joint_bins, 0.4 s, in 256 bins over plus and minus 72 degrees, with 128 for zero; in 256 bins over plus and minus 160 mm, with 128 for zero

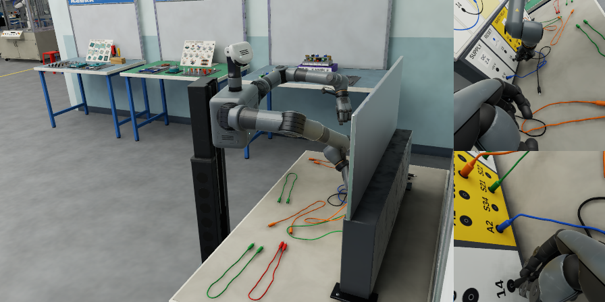R joints 88 40 -104 84 -133 76 58, 668 -172 62, 96 -11 -27, -27 -66 -70, 0, tips 16 39 123, 25 60 126, 6 45 122, -14 43 57. L joints 46 91 -39 111 121 -64 -43, 522 278 190, 0 0 -100, -33 94 0, 15, tips 17 -24 108, 26 -68 109, 6 -44 75, -13 -41 67. Torso joints 661. Base. Camera 614 -1816 921, -30 87 -39, 95 30 -6

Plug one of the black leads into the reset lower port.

126 126 129 118 129 123 122 0 128 128 128 128 128 128 128 128 128 128 128 128 129 126 127 127 127 127 128 40 128 128 128 128 128 128 128 128 128 128 128 128 128 128 128 128
